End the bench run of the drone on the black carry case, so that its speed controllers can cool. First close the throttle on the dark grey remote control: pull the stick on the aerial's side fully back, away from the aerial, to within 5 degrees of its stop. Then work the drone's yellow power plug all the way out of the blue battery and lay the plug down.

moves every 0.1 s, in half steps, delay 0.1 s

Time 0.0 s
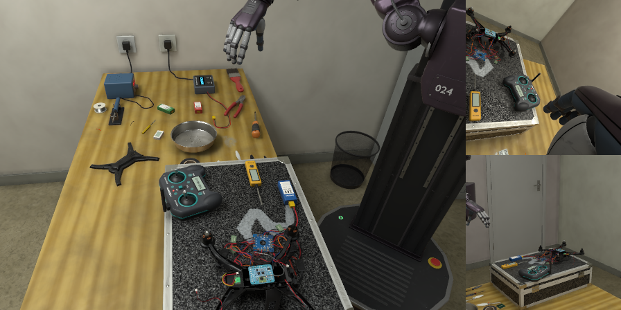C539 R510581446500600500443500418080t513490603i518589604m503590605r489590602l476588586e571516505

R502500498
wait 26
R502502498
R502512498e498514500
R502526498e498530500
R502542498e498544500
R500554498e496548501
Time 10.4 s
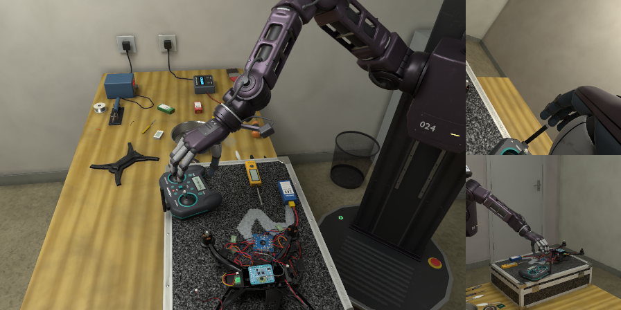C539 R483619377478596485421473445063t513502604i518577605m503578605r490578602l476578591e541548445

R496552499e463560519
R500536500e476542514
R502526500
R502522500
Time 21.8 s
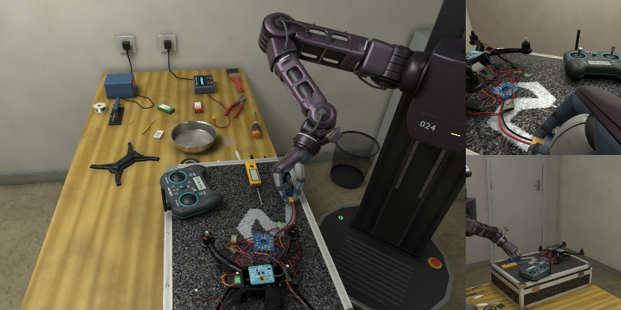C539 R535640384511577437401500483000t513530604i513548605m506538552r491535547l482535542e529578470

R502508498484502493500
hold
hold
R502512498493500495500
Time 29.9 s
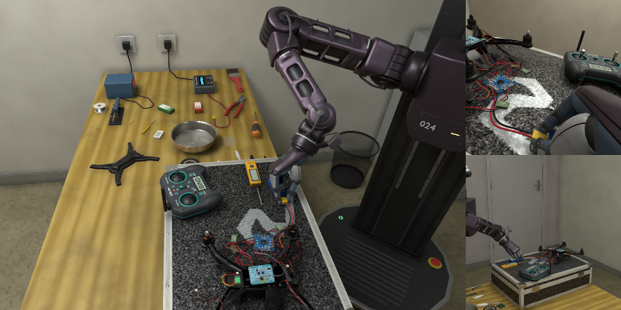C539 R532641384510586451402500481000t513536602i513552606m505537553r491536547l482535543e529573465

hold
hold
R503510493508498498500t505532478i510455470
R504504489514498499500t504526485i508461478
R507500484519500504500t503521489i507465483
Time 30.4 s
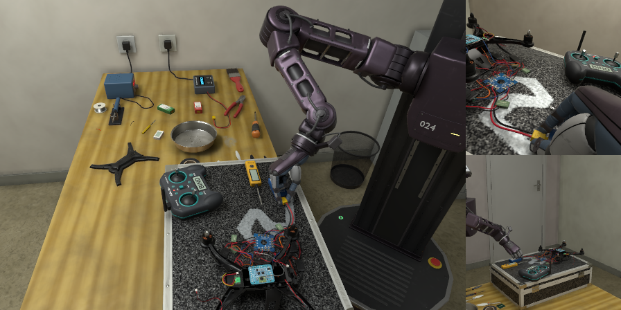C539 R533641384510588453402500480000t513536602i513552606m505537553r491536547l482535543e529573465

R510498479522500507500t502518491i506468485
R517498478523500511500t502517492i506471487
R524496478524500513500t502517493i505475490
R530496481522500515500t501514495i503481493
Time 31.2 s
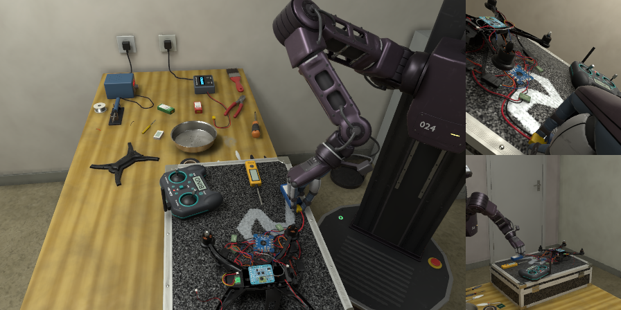C539 R539641378494598479402490481000t513532604i513550607m505537553r491536547l482535543e535560438

hold
hold
hold
R502502500502500498500t501507498i502490497
R500502500505498497500t499500500i500499500
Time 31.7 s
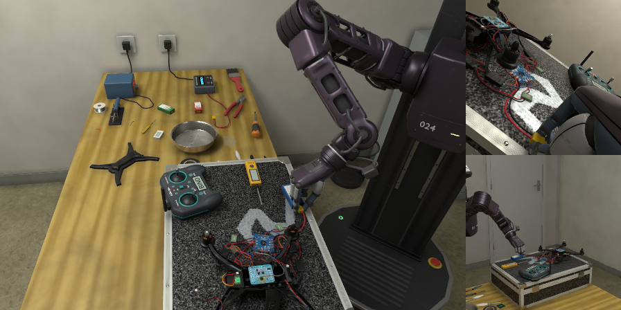C539 R540641378491598481403487480000t513533603i513551607m505537553r491536547l482535543e537560434

R498500498508498498500t500498500i500502500
R498500498510496498500t500495500i499503499
R498500498512496497500t500493500i500505498m500500502r500500501l500500501
R496500499512496497500t500491501i500503498m500499504r501497503l501498504
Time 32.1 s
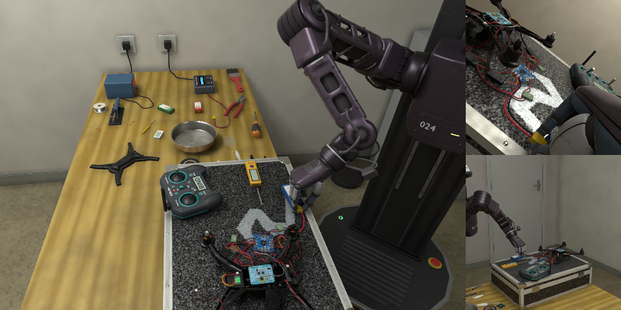C539 R540642378493599485403490478001t513531603i513553607m505537553r491536547l482535543e537559434

R497498503512496497500t499491502i500500499r500499504l500499503
R497498507510498498500t499492502i500498500m500500506r500498504l501498503
R494500512508500498500t499493501i500497500m500500504r500500505l500500504
R493502514506500499500t498494501m500500504
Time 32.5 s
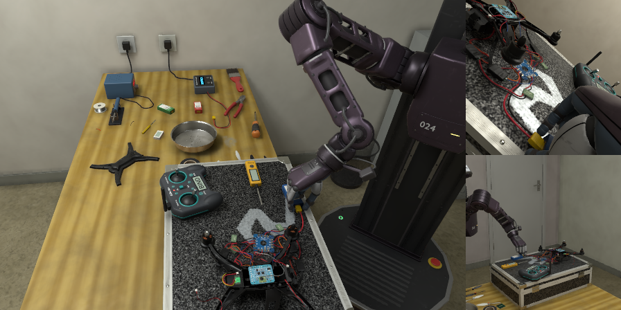C539 R539641379495600493403494475009t513524604i513555605m505536557r491534551l482533546e538557434

R491502516t498499500m500500503r500500504l500500503
R490502519502502502500t499508498i501494498m500500501r500500501l501500501
R490502519t500515496i502489496m500500498r500500498l501500498
R493502514500502502500t500517495i502486495
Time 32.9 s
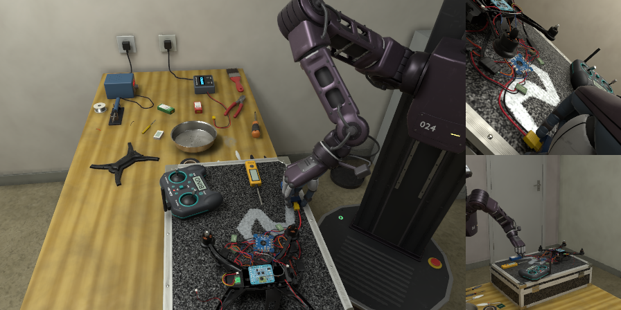C539 R537641382496600496403495476010t514522605i513552605m505536562r492534555l482533550e537557437

R498500509500502500500i501491497m500500497
R501498504t500504499i500498499m500500497r500500498l500500498
Rt499492503i498510503m500500502r500500502l500500501
Rm500500504r500500502l500500502
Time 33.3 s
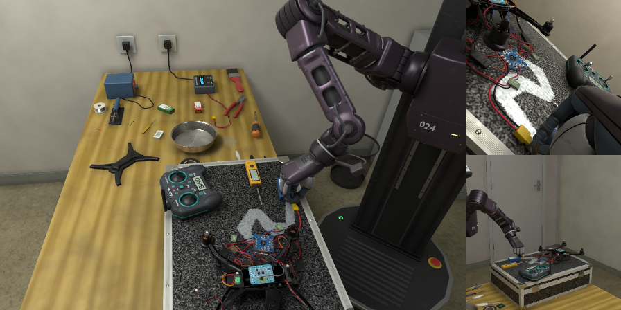C539 R536642384496600496403495477000t514534602i514543602m505536558r492534552l482533547e537557439

Rl500500503
R500500502t500484501i500515501r500500502
R497500507500502500500t500471500i500522501
R494498512500504500500t500469498
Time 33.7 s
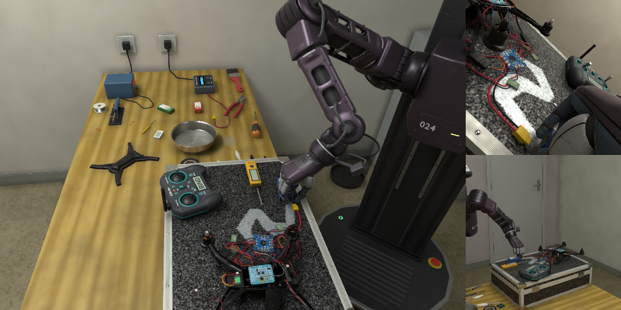C539 R536641384496600496403495477012t513523604i513559605m505536562r492534555l482533550e537557440

R495500513500506500500t500473497
R496494509t501483496
R498480502498502498500t501502501
R498460498495500497500t501510502
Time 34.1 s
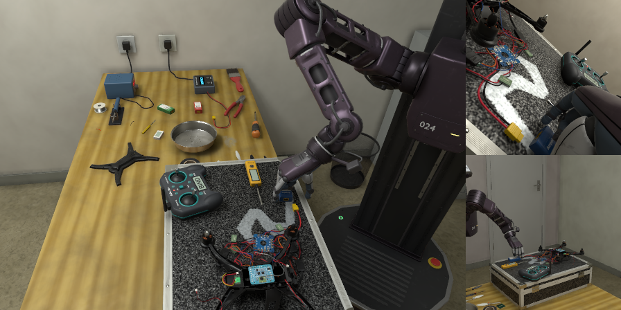C539 R535641386496600496402495480049t514493602i513573606m505536562r492534556l482533550e536557441

R496440499493500495500
R488424503490500494500t500506501
R483416506492500492500t498503500
R479420509492500492500
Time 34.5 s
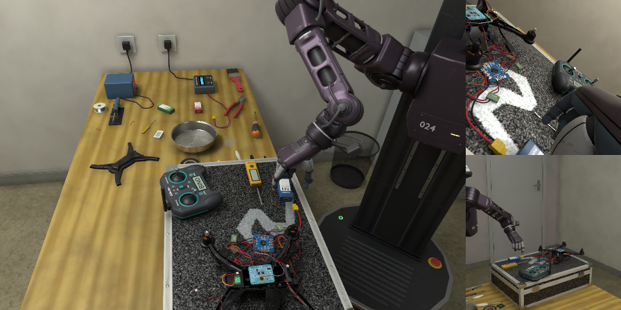C539 R533630386499600491402497480039t514503604i513574606m505536562r492534556l482533550e537553450

R480434511494500493500t499501500
R486458509497500495500
R495482503
hold
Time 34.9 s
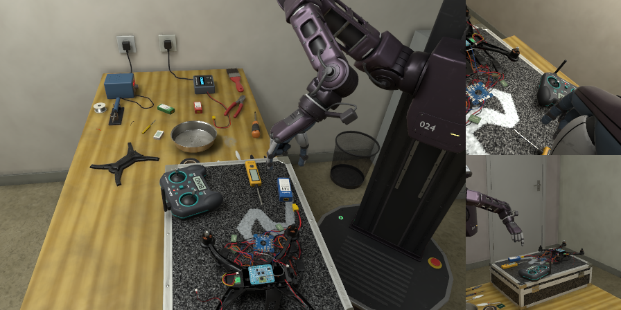C539 R529617388504599487402502480038t513504604i513574606m505536562r492534556l482533550e538551461

hold
hold
hold
hold
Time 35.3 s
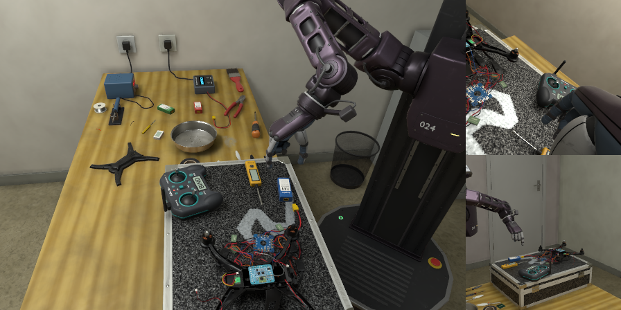C539 R529617388505599487402502480038t513504604i513574606m505536562r492534556l482533550e539551462

hold
hold
hold
hold
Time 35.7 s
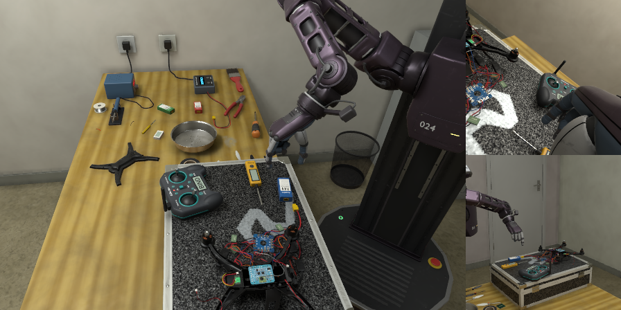C539 R529617388505599487402502480038t513504604i513574606m505536562r492534556l482533550e539551462

hold
hold
hold
hold
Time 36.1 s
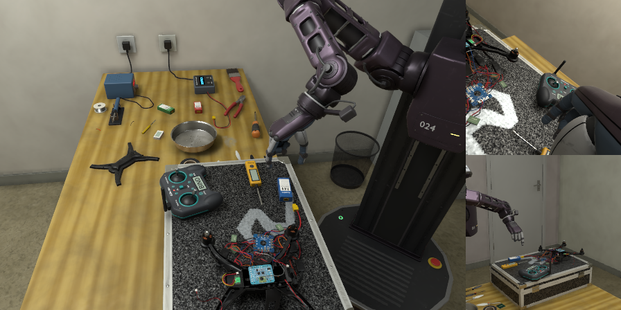C539 R529617388505599487402502480038t513504604i513574606m505536562r492534556l482533550e539551462

done
